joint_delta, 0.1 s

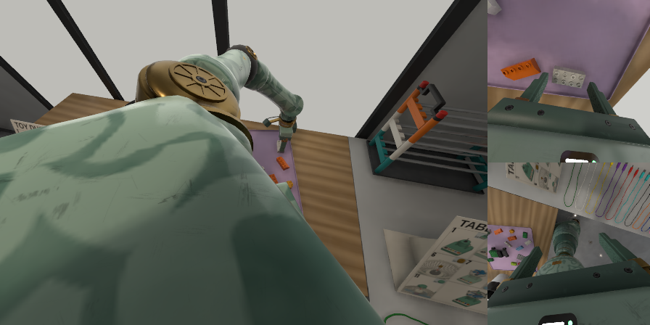R joints 128 34 -97 105 -98 116 -148, 391 -130 521, 0 0 -100, 0 -100 0, 110. L joints 64 63 -106 61 115 -53 -12, 393 555 47, 1 0 -100, 36 93 0, 75. Torso joints 420. Base. Head 73 55. Camera 62 69 686, 17 55 -82, 96 -29 0

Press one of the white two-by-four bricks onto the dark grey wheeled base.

L480481507470510511482500
